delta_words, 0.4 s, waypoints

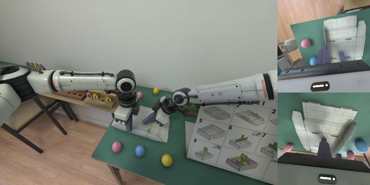R 38 487 336, -49 86 17, -32 1 -95, 0. L -45 453 276, -1 100 -5, 31 5 95, 0. Base. Camera 505, 0 64 77, 100 0 0

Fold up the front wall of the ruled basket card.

R right 2 down 19 near 1 tipnear 1 tipright 1 L right 7 down 5 away 22 tipaway 0 B500500500
